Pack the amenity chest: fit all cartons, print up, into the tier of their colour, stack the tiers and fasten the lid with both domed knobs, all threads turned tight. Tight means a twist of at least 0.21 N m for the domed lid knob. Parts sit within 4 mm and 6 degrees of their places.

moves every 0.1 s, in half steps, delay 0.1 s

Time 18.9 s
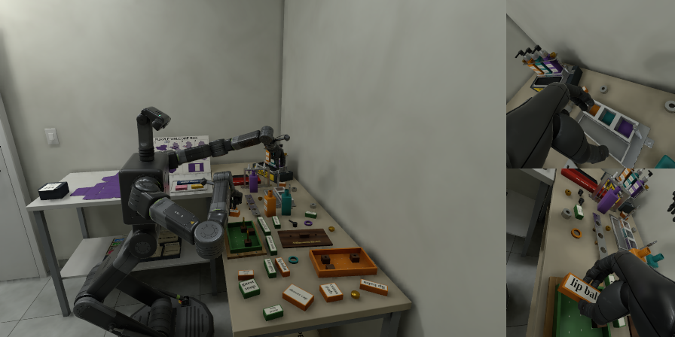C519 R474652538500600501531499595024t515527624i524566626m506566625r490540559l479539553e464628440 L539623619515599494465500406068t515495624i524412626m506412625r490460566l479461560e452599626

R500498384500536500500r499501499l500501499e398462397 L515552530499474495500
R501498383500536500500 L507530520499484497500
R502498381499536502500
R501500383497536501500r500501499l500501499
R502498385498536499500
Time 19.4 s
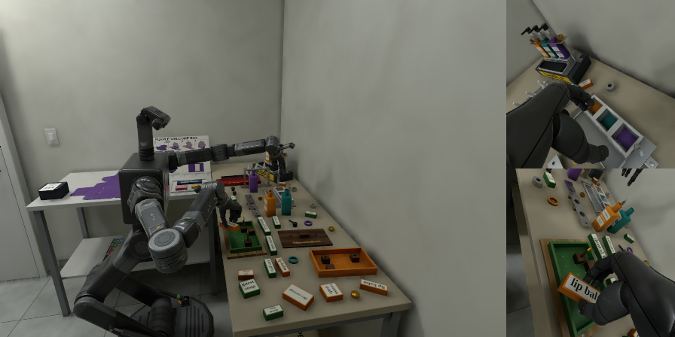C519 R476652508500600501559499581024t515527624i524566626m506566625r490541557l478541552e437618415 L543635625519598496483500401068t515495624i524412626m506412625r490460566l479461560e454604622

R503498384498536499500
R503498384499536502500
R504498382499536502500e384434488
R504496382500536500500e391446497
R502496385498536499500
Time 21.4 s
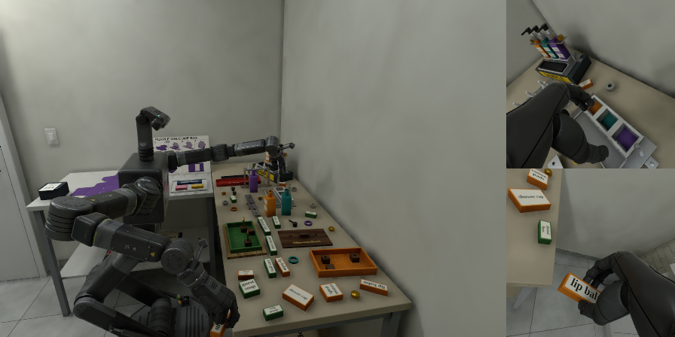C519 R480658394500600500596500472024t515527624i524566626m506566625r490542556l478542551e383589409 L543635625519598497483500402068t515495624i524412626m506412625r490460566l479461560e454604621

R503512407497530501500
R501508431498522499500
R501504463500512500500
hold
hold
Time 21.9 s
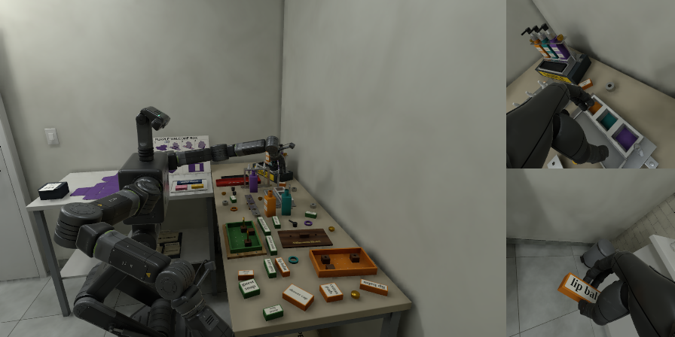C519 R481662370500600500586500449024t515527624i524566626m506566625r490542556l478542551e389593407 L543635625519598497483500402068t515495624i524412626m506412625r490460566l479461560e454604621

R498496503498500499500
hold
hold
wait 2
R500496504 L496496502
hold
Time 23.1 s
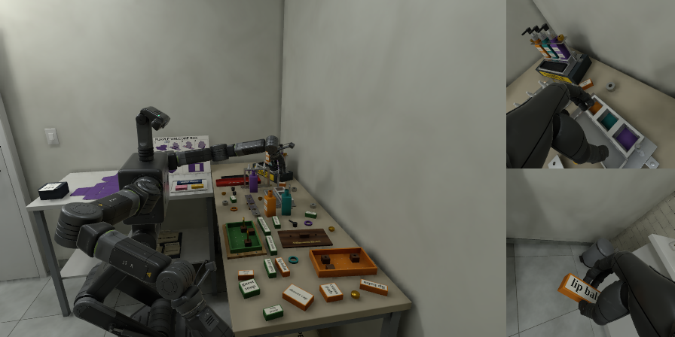C519 R481662370500600500586500448024t515527624i524565625m506566625r490543556l478542551e389593407 L543634625519598497483500402068t515495624i524412626m506412625r490460566l479461560e454604622

B515503526
B523504540
B529506551
B535507561
B540508569
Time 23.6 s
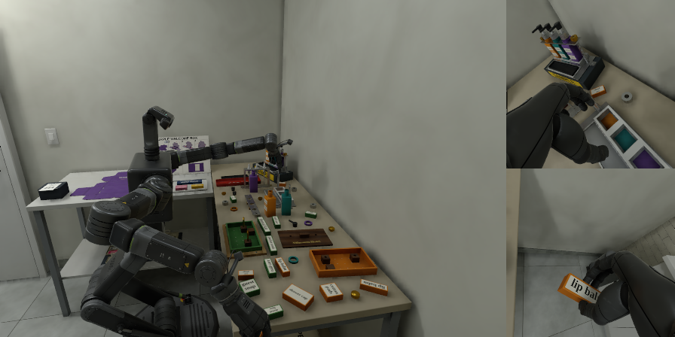C519 R502662382500600500590500456024t515527624i524565625m506566625r490543556l478542551e411593412 L541634641519598498491500400068t515495624i524412626m506412625r490460566l479461560e453604632

B542509574
Rt502511497m500495498 B543510577
B544510578
B542509574
L497498501 B540508569
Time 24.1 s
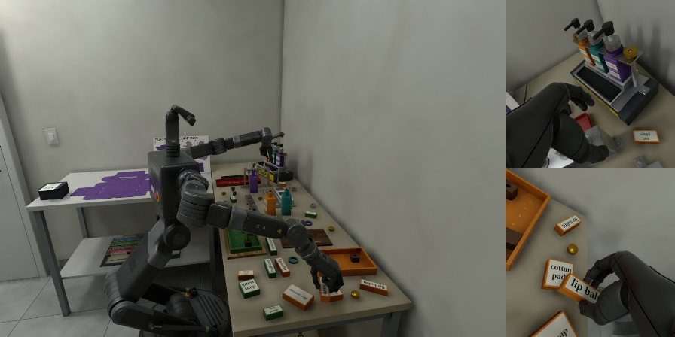C519 R564662435500600500599500484024t515527624i524565625m506566625r490543556l478542551e464592435 L527634695519598504520500402068t515495624i524412626m506412625r490460566l479461560e445604659

B535507562
L495496497501500498500 B530506553
L495496497 B523505540
B515503527
B507501514
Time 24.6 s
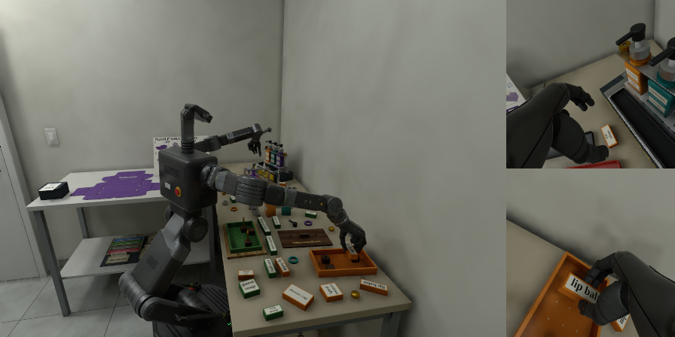C519 R599662485500600499600500505024t515527624i524565625m506566625r490543556l478542551e500592463 L507635731518598508540500409068t515495624i524412626m506412625r490460566l479461560e434604679

hold
hold
hold
hold
R499496506500500500500
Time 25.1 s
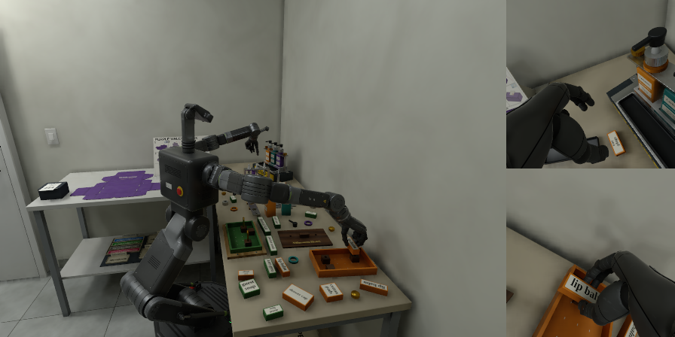C519 R601662489500600500600500507024t515527624i524565625m506566625r490543556l478542551e504593467 L504634733518598509543500410068t515495624i524412626m506412625r490460566l479461560e433604680

hold
hold
hold
R511496485 L496520495
R523498472 L496546495
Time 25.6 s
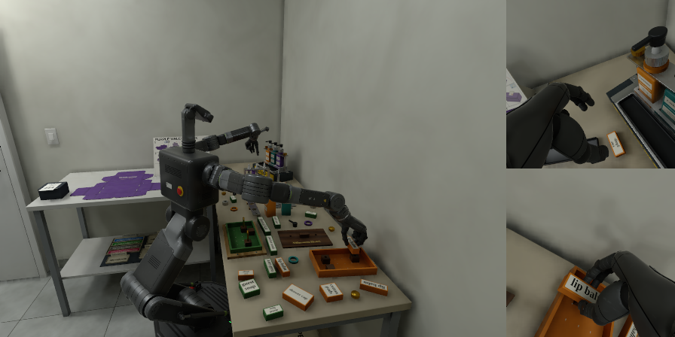C519 R601662490500600500600500507024t515527624i524565625m506566625r490543556l478542551e504593467 L504634734518598508543500410068t515495624i524412626m506412625r490460566l479461560e433604680

R537502457 L495576497
R542508452 L497588501
R536514458500498500500 L497598501
R524518470 L499592502
R511510485 L498574499
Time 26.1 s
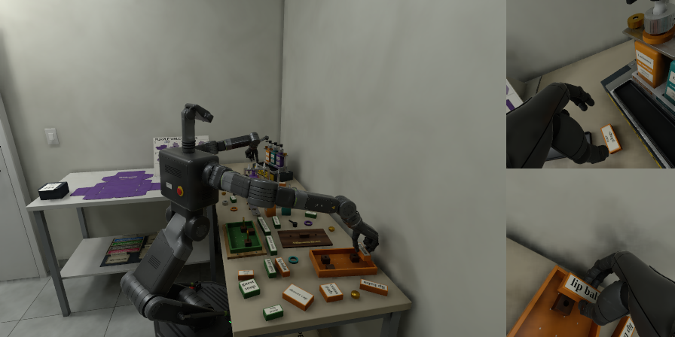C519 R609664481500600500600500507024t515527624i524565625m506566625r490543556l478542551e510598469 L503650733518598508543500410068t515495624i524412626m506412625r490460566l479461560e430615682

L497552501
L496528500
L497510501
hold
L498498499
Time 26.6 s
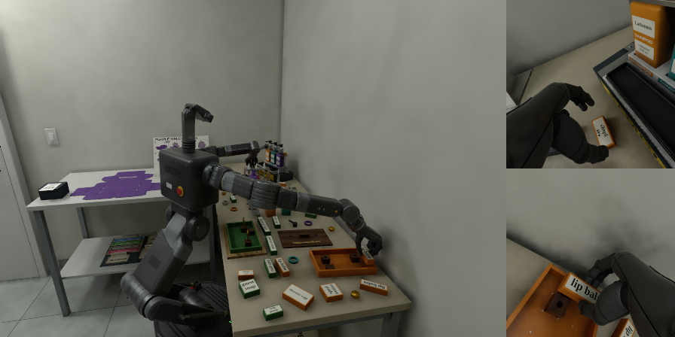C519 R611666479500600500600500508024t515527624i524565625m506566625r490543556l478542551e512599470 L503665733518598508543500410068t515495624i524412626m506412625r490460566l479461560e430621681

hold
L497498501500498500500
Le504494498
hold
hold
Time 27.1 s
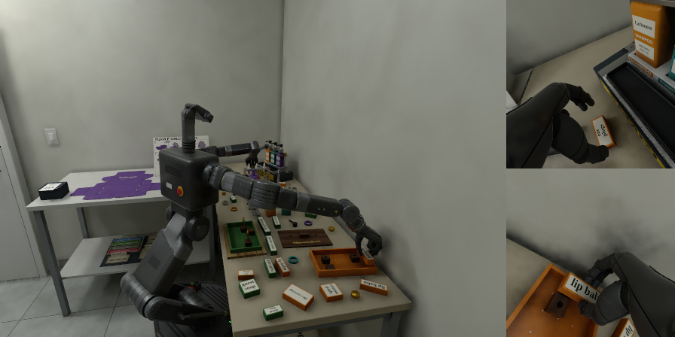C519 R611666479500600500600500508024t515527624i524565625m506566625r490543556l478542551e512599470 L504665733518598508543500410068t515495624i524412626m506412625r490460566l479461560e430621681

hold
R498498499501502498500 L498516499500502500500
R499500497 L498532499
R499504497501502498500 L498544499
R500508500 L498540499
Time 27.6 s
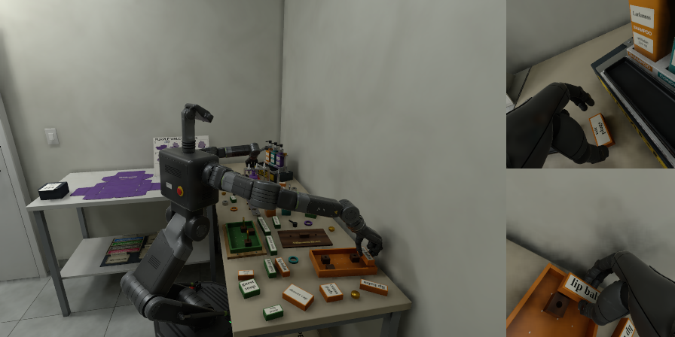C519 R612666478500600501600500507024t515527624i524565625m506566625r490543556l478542551e511599470 L504669733518598508543500410068t515495624i524412626m506412625r490460566l479461560e430622681

R499512502 L498536499
R497510501 L497526501
R498510499 L497514501
R499508497 L497504501
R498504499
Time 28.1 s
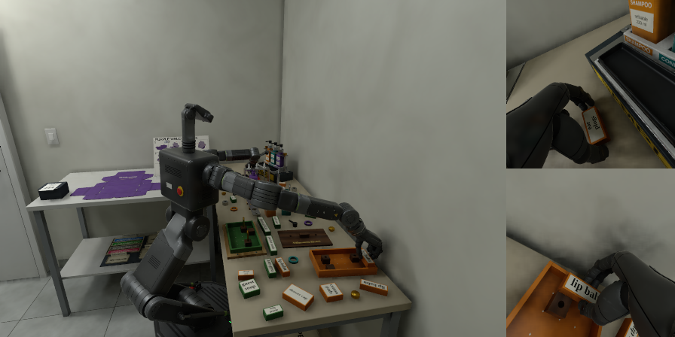C519 R612670478501600501600499507024t515527624i524565625m506566625r490543556l478542551e512600470 L504676733518598508543500410068t515495624i524412626m506412625r490460566l479461560e430626680

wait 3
Rt501508498i499496499m500497499 Lt500497500i500502500m500503500
Rt500503500i500499500m500499500 Lt500495500i500504500m500505500
Rt500499500i500501500m500501500 Li500504500m500505500
Rt500499500m500501500 Lt500496500i500504500m500505500
Rt500499500i500502500m500502500 Lt500496500i500505500m500505500
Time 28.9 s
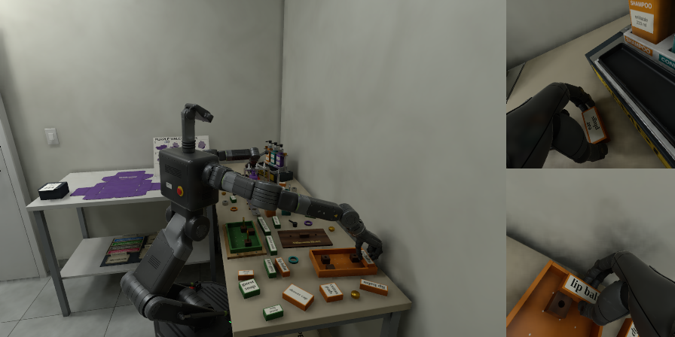C519 R612670478501600501600499507025t515526624i524566625m507566625r490543556l478542551e512600470 L504676733518598508543500410061t515491624i524414626m506415625r490460566l479461560e431626680

Rt500498500i500503500m500503500 Lt500496500i500505500m500505500
Rt500496500i500507500m500506500r500499501l500499501 Lt500501500i500505500m500499500
Ri500508500m500507500r500499502 Lt500497500i500501500m500501500
Ri500504500m500507501r500500505l501498505 Lt500492499i500502499m500503499r500500498l500500498
Rm500502500r500499504l501499504 Lt500486499i499504500m500506499r500500497
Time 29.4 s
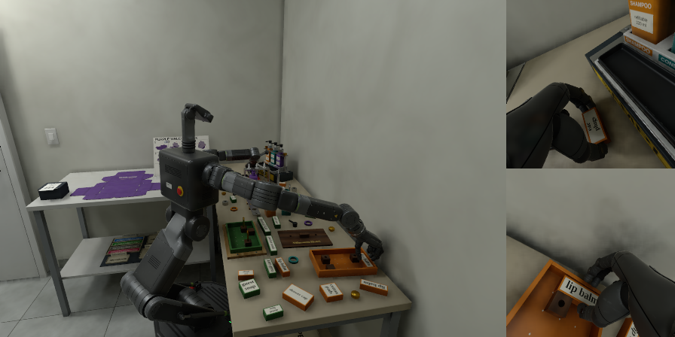C519 R612670478501600501600499507036t515521624i524573625m507572625r490542557l478541552e512600470 L504676733518598508543500410057t515491624i524420626m506419626r490460566l479461560e431626680

R497492501m500499500r500498507 L497494501i499505500r500500497l501500497
R497468501r500499505l501499503 L497472501t501488499i499507500m500507499r500500497
R497438501498498499500r500500504 L497442501500502500500m500508499r500500497l501499497e497468510
R496406502498488499500r500500502l500499502 L497410501r500500497e496450511
R492390507500478500500l500500502 L496392500500506500500m500507499r500500497l500500498
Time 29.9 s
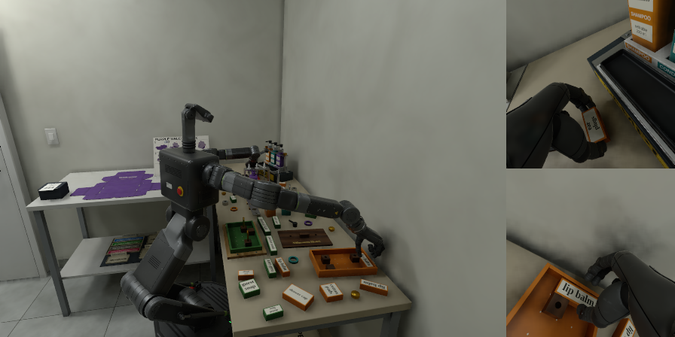C519 R612665478501600500600499507038t515520624i524574625m507573625r490540565l479539557e511599470 L504671733518598508542500409053t515488624i524420626m506420625r490460562l479461556e430624681

R483384520503470499500 L498382499500514500500r500500497l500500498
R471394538500466500500 L497382501500520500500
R456418564500462500500 L494384503500524500500r499499498l500499498
R441444581500462500500 L490384506498526499500
R434472593500462500500 L470392515498526499500e466448519
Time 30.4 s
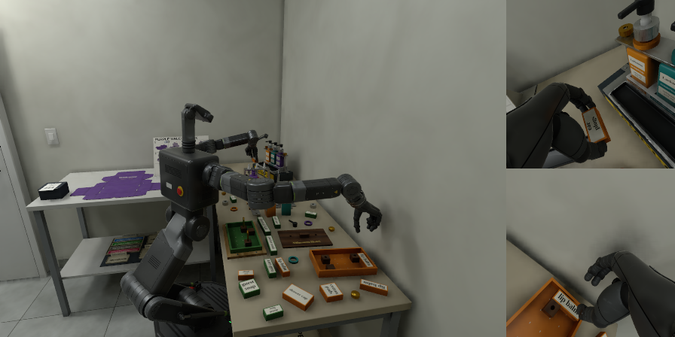C519 R607640485501600500595499532038t515520624i524574625m507573625r490540566l479539559e507597467 L504643733519598506531500405053t515488624i523420626m506420626r490460558l479460553e427611684

R430488596502464501500 L452402523500524500500r500499499l500499499e449454524
R429498598502464501500 L425428537500524500500e423472534
R429498598502462501500 L409452544500526500500
R430498600500462500500 L396478551500526500500t500488499r500498499
R432496601500462500500 L396492551500524500500
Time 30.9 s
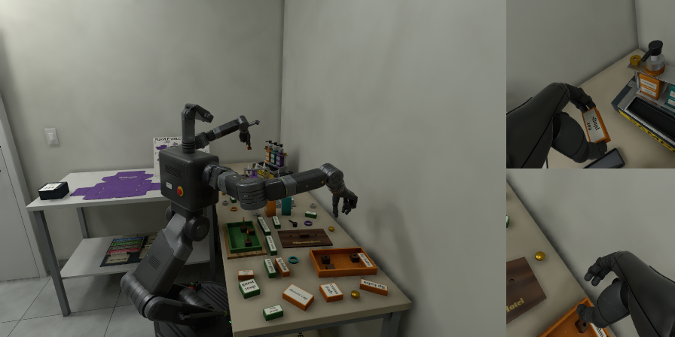C519 R590637508501600501580499560038t515520624i524574625m507573625r490540566l479539559e500596464 L490622739519598502509500400053t515488624i523420626m506420626r490459557l478458551e411602691

R431498599501464503500 L394500551500524500500
R431500599501464503500 L395500552500524500500
R432498597502464501500 L396498551498526499500e404506506
R434498598500462500500 L400500548498524499500
R432498597500462500500 L413498542500520500500
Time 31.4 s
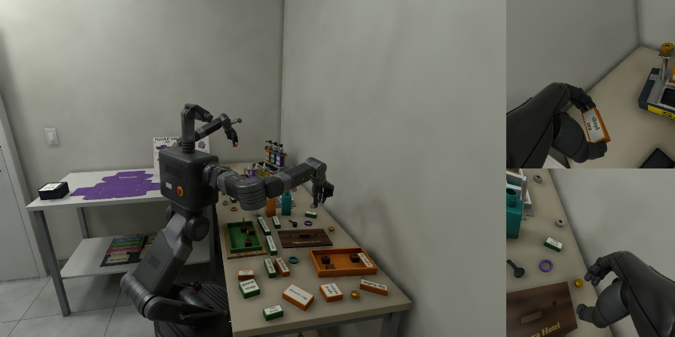C519 R575637530501600500559499580038t515520624i524574625m507573625r490540566l479539559e501597464 L467621750519598498490500401053t515488624i523420626m506420626r490457556l478458551e387606696

R432498597500464500500 L435500532500514500500
R434500598502464501500 L466498519500508500500
R434500598502464501500
R432500597502464501500 L500500500
R428498595500464500500
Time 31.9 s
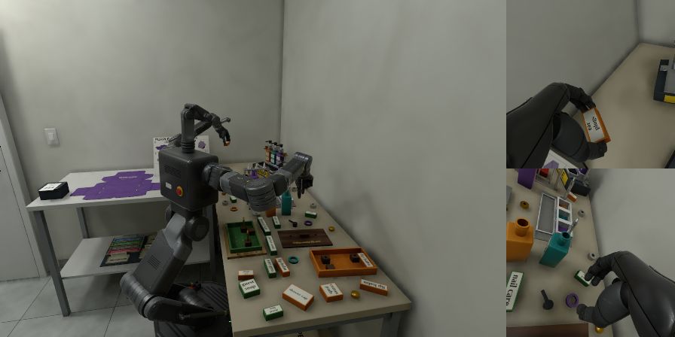C519 R556636557501600501528499596038t515520624i524574625m507573625r490540566l479539559e510600469 L450621758519598495476500403053t515488624i523420626m506420626r490457556l478458551e376606695

R428498592500464500500
R423498592500462500500
R421498588499462502500
R418498584500464500500 L500498500
R415498582502464501500e566532585
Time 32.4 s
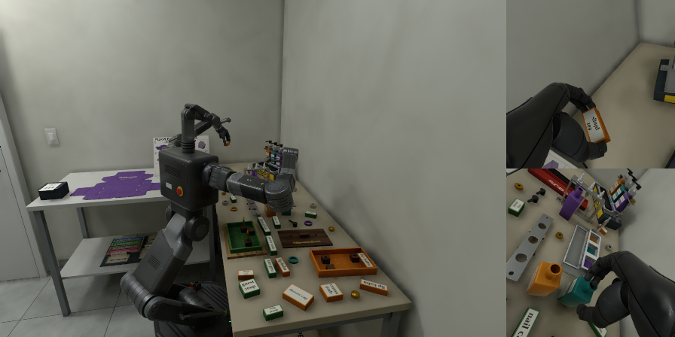C519 R540637578501600500499500600038t515520624i524574625m507573625r490540566l479539559e527607483 L451621758519598495477500403053t515488624i523420626m506420626r490457556l478458551e376606695

R413498581502464501500e562528596
R411498580500462500500e560526611
R413500579500464500500e552526621
R413498579500464500500e544522627
R413498581502464501500e534518633
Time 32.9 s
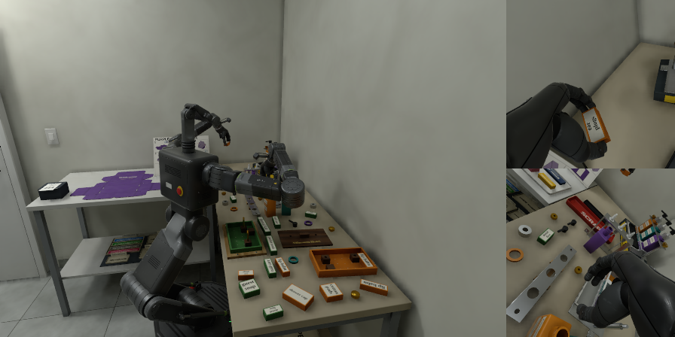C519 R516637601500600500465500594038t515520624i524574625m507573625r490540566l479539559e542615508 L451621758519598495477500403053t515488624i523420626m506420626r490457556l478458551e376606695

R411498580502462501500e523514636
R413498579502464501500e511510636
R413498579500464500500e501506637
R413498579500464500500
R413496579503462499500
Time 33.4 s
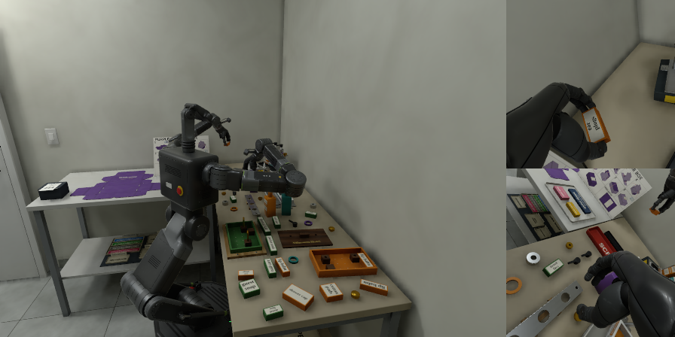C519 R494637621500600500437500578038t515520624i524574625m507573625r490540566l479539559e547618542 L451621758519598495477500403053t515488624i523420626m506420626r490457556l478458551e376606695

R413498579502462501500
R414498577502464501500
R414500577500464500500
R416512576503464499500
R421528572502464501500e438506598
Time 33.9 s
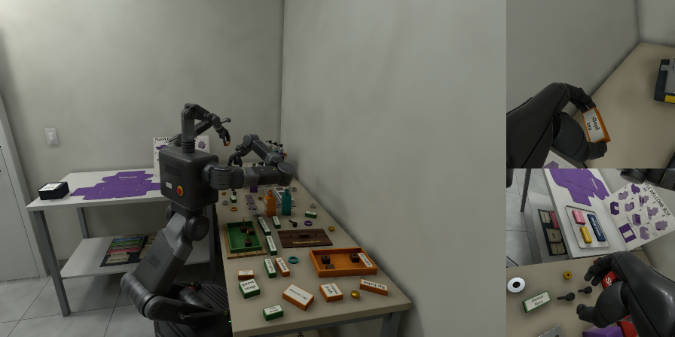C519 R472637642500600499416500554038t515520624i524574625m507573625r490540566l479539559e538618575 L451621758519598495477500403053t515488624i523420626m506420626r490457556l478458551e376606695

R434556558502464501500
R452578543502466501500
R473582523502476501500
R489570507
R498538499
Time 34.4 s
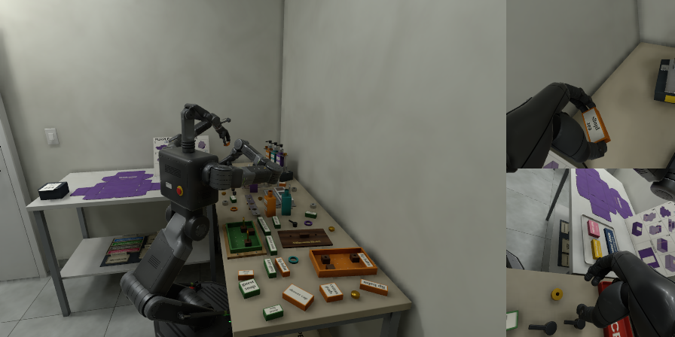C519 R457651656500600499404500527038t515520624i524574625m507573625r490540566l479539559e525625592 L450621758519598495477500403053t515488624i523420626m506420626r490457556l478458551e376606695

R500514496
hold
hold
hold
hold
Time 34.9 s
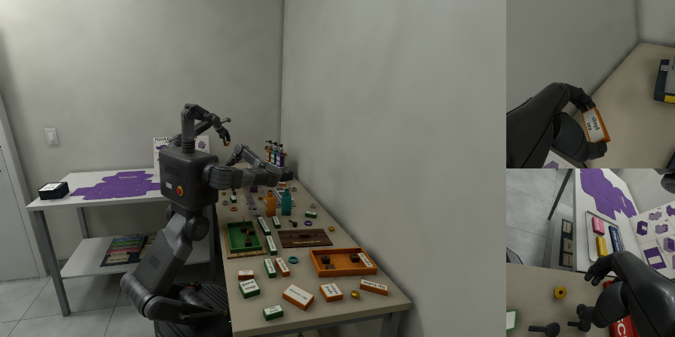C519 R457657656500600500404500527038t515520624i524574625m507573625r490540566l479539559e525628591 L451621758519598495477500403053t515488624i523420626m506420626r490457556l478458551e376606695

hold
R503498495 L501496494
hold
R503498495 L501496494
hold
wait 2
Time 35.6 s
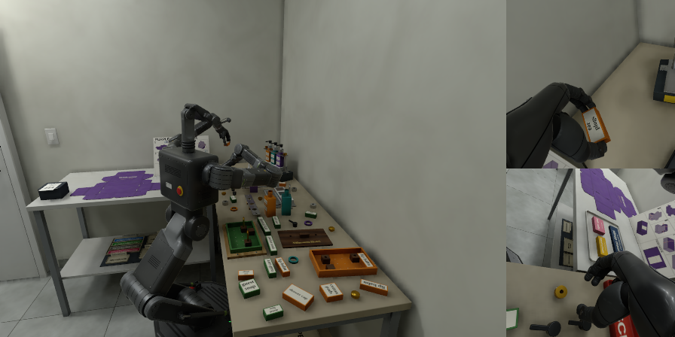C519 R458657655500600500404500527038t515520624i524574625m507573625r490540566l479539559e525628591 L451621758519598495477500403053t515488624i523420626m506420626r490457556l478458551e376606695

B500499499
B499496494
B497492486
B494487477
B492481469
B490477461
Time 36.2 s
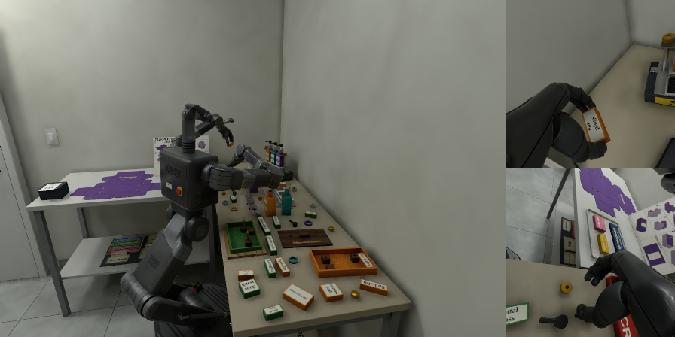C519 R462657651500600500405500530038t515520624i524574625m507573625r490540566l479539559e527628584 L459622754519598494473500404053t515488624i523420626m506420626r490457556l478458551e382606694

B489473454
R499498497 B487468446
B485464439
B483461433
B481459429
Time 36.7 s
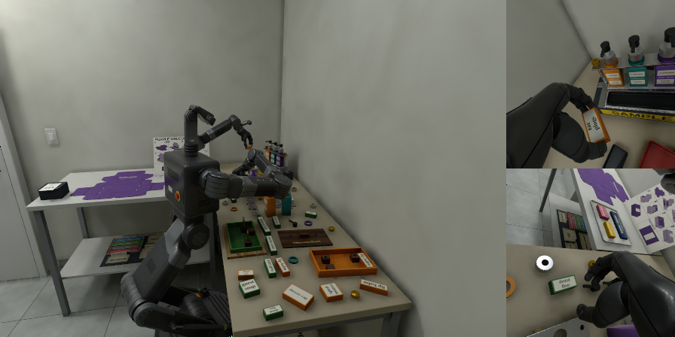C519 R482657627500600500412500547038t515520624i524574625m507573625r490540566l479539559e534628549 L497622729518598491456500410053t515488624i523420626m506420626r490457556l478458551e411606683

B480456424
B479454421
B478453418
B477452417
Lt499488499i501505499 B477451414
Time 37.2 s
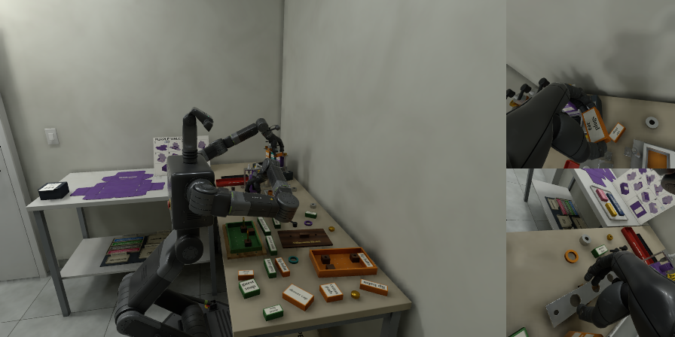C519 R503657584500600500428500569038t515520624i524574625m507573625r490540566l479539559e532628495 L546621677514598487433500426053t515488624i523420626m506420626r490457556l478458551e450606658

B477451414
B477451415
B478452417
B479453419
Lt501488499i499505500 B480456423
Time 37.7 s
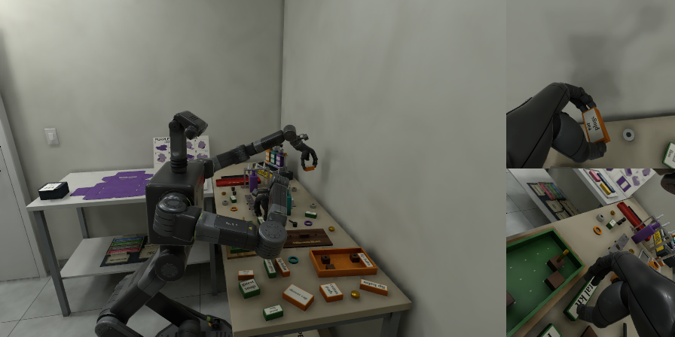C519 R512657530500600500453500588038t515520624i524574625m507573625r490540566l479539559e512628437 L581621606510598483413500450053t514488624i525420625m506420626r490457556l478458551e484606617

B481458427
B482461432
B484463436
B486467443
Lt502488499 B488471450
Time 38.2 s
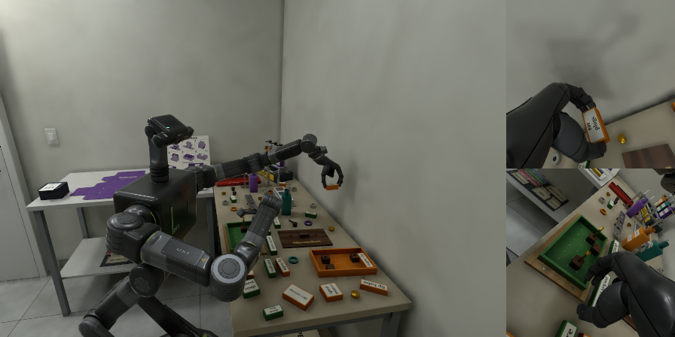C519 R507657489500600500475500597038t515520624i524574625m507573625r490540566l479539559e481628396 L592621546505598481404500472053t514488624i524420626m506420626r490457556l478458551e502606576

B489475457
B491479466
B494484474
B496489482
B498494490
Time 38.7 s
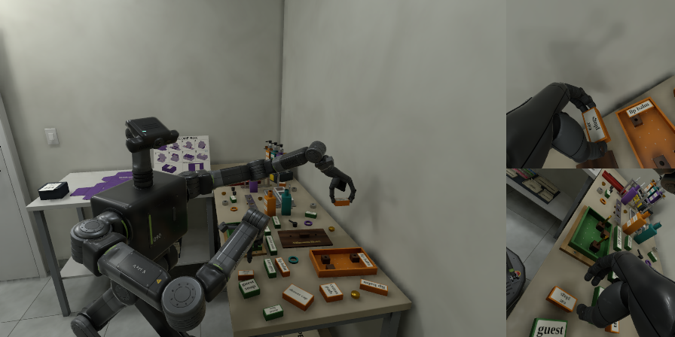C519 R498657462500600500491500600038t515520624i524574625m507573625r490540566l479539559e460628376 L591621505502598481401500488053t516488624i524420626m506420626r490457556l478458551e507606552

hold
hold
hold
hold
hold
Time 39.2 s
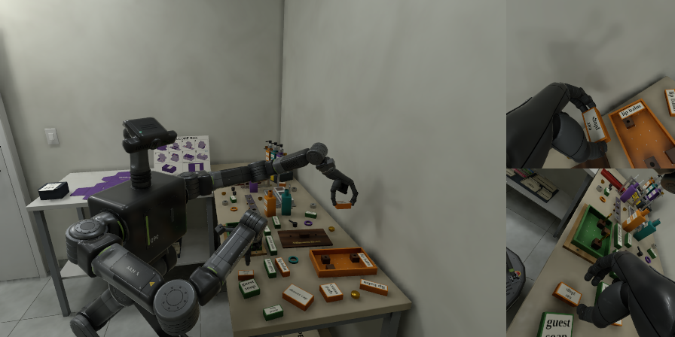C519 R496657459500600500494500600038t515520624i524574625m507573625r490540566l479539559e457628374 L591621499502598480400500490053t516488624i524420626m506420626r490457556l478458551e507606549

hold
hold
hold
R494514506 L506524497
R491530511 L516552493
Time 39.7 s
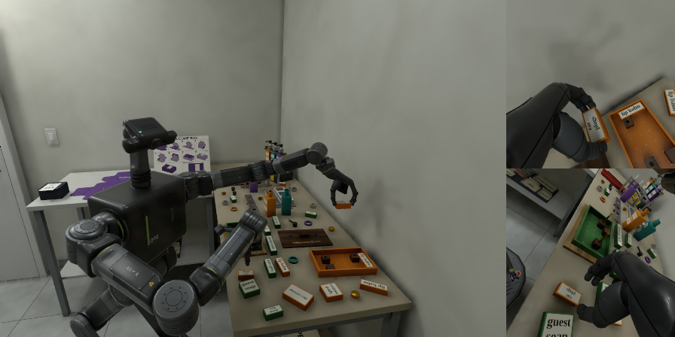C519 R496657459500600500494500600038t515520624i524574625m507573625r490540566l479539559e457628374 L591621498502598480400500490053t516488624i524420626m506420626r490457556l478458551e507606549

R490538513500502500500 L526584487
R491532511 L531596486
R494520506 L534604485500502500500
L534606485
L534604485
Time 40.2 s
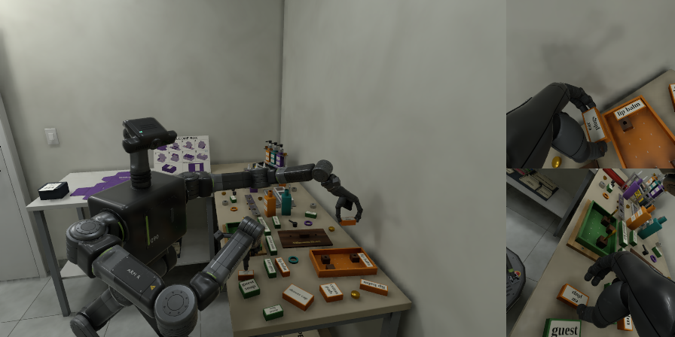C519 R495664461500600500495500600038t515520624i524574625m507573625r490540566l479539559e457633375 L598641496501598480400499491053t516488624i524420626m506420626r490457556l478458551e509614546

L533600487e508534466
L528584488e506528466
L519564490499500497500e507520472
L510532494
R496498500
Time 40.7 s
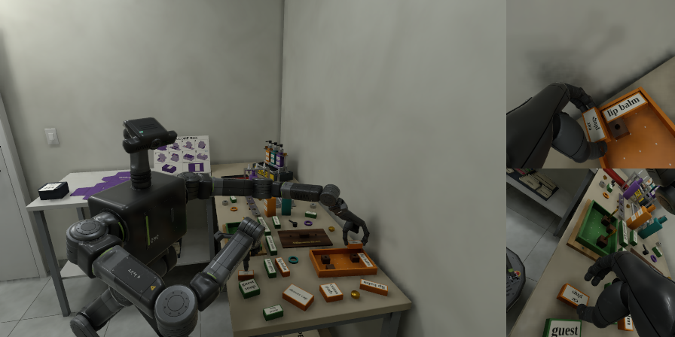C519 R495664461500600500495500600038t515520624i524574625m507573625r490540566l479539559e457633375 L605664493501598480400499492053t516488624i524420626m506420626r490457556l478458551e510622538

hold
hold
hold
R498514499 L496496495512502500500
R498532499 L498496492524502498500
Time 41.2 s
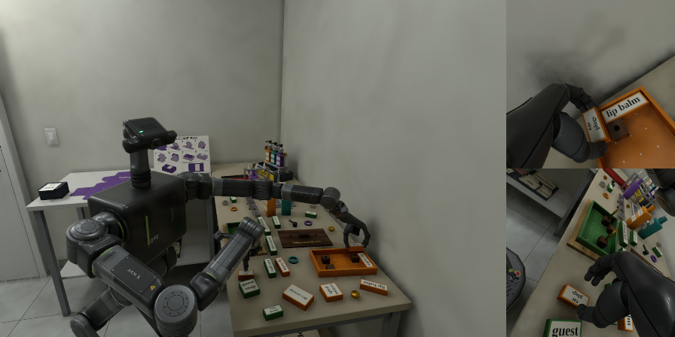C519 R495664461500600500495500600038t515520624i524574625m507573625r490540566l479539559e456633375 L606666493502598480400500492053t516488624i524420626m506420626r490457556l478458551e511623537

R497542498 L498494487532502498500
R497540498 L499494490531502499500
R497534501 L497502494521502500500
R497528501 L497510498
R497514501 L496508502
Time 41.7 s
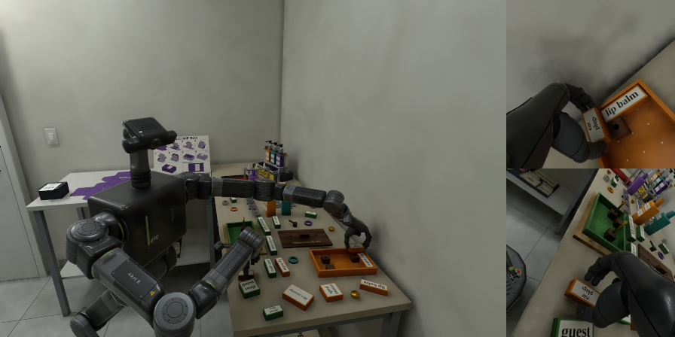C519 R495674461500600500495500600038t515520624i524574625m507573625r490540566l479539559e455638375 L607667492502600502400502494053t516488624i524420626m506420626r490457556l478458551e513621530

L497502501
L498496496
L498496492
L498496492498500499500
L497496498494500499500
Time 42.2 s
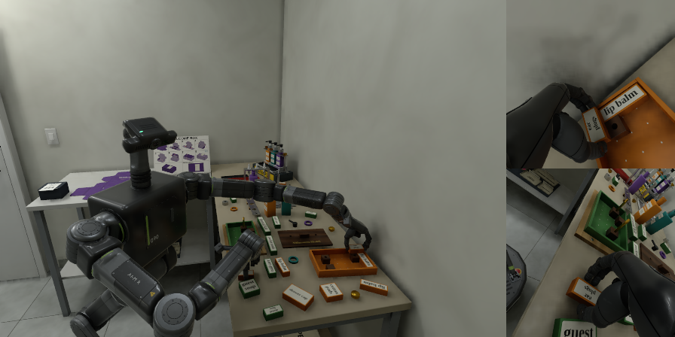C519 R494676461500600500495500600038t515520624i524574625m507573625r490540566l479539559e454639375 L607668491502600502400502494053t516488624i524420626m506420626r490457556l478458551e513621530

L495498504485500498500
L497500510478500499500
L497502510473500498500
L498500508475500499500
L497500505482500499500
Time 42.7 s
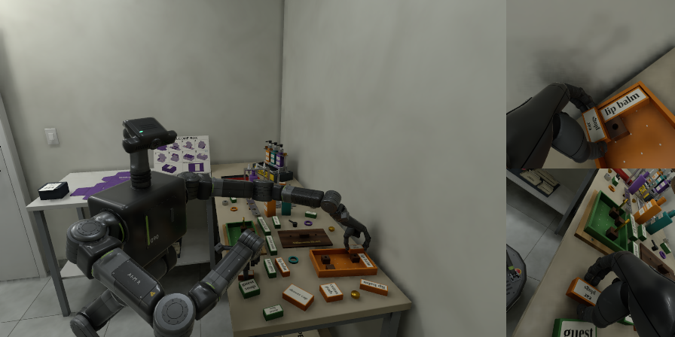C519 R495676461500600500495500600038t515520624i524574625m507573625r490540566l479539559e454639375 L607669492503599488400502494053t516488624i524420626m506420626r490457556l478458551e511623535

L500498504
L499502502
L498502499
L497502498
Lt499487499
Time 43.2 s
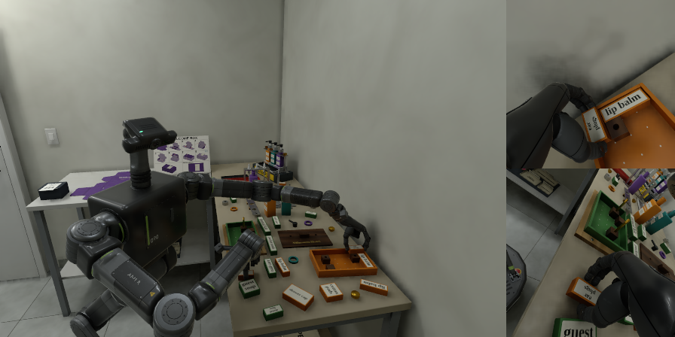C519 R495676461500600500495500600038t515520624i524574625m507573625r490540566l479539559e454639375 L607670493504598480400502493053t516488624i524420626m506420626r490457556l478458551e510625537

hold
hold
Rt500505500i500496500m500496500 Lt500494500i500503500m500503500
Lt501500500i500501500m500501500
Rt500505500i500496500m500496500 Lt500501500i500499500m500499500
Rt500504500i500496500m500496500 Lt500501500i500498500m500498500
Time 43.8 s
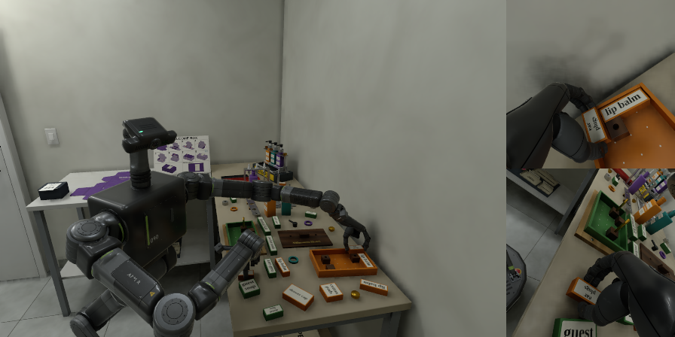C519 R494676461500600500495500600032t515524624i524571625m507570625r490540566l479539559e454639375 L607670493504598480400502493055t516490625i524420626m506420626r490457556l478458551e510625537

Rt500504500i500496500m500496500 Lt500501500i500497500m500497500
Rt500501500i500496500m500495500 Lt500502500i500497500m500496500
Rt500502499i499500500m500499500 Lt500506500i500494500m500491500r500501504l500500502
Rt500507498i499499499m500498499r500500499l500501499 Lt499504500m500490500l500501503
Rt501512497i499497499m500497498r500500497l501500497 Lt499502500m500491500r500502507l501503504
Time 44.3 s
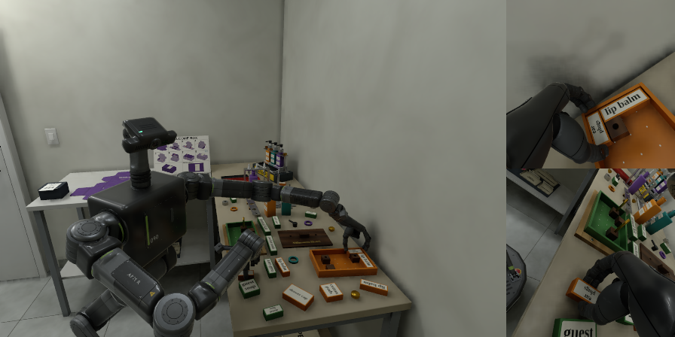C519 R494676461500600500495500600026t515526624i523567625m507567626r490540566l479539559e454639375 L607670493504598481400502493066t516495625i524414626m506413625r490458558l478459552e510625537

Rt501512497i500495499m499495498l501500497 Lt500499500m500499500l501502505
R497482498t501510498r500500497l501500497 L489488491500504500500t500499500m500502500r500499503l500500503
R496456495500502500500r500500497l500500497 L473474479503510499500i499500500m500503500r500500502l500500503
R495448493500504500500r500500497 L469472477503512499500r500500502
R494466494t500510498r500500497l500501498 L479482485
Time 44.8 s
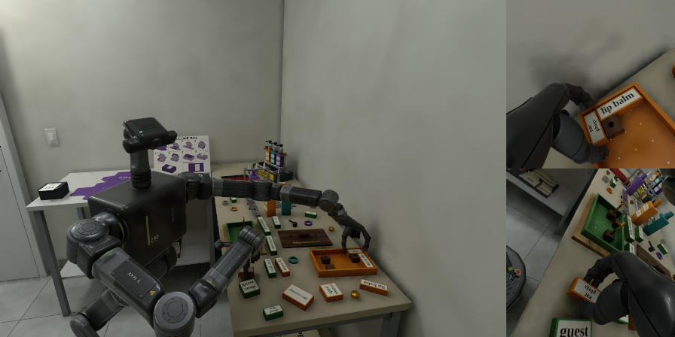C519 R495671461500600500496500600024t515528624i524567625m506567625r491540561l479539555e455637375 L604667490503598481400502498068t515495625i524412626m506411625r490459564l479461558e510625538

Lr500501501l500500501
Rr500501497l500501498
hold
hold
Rm500495498r499501499l500501499
R493482484500504500500 L480494486502508501500t500495500i500505500m500506500
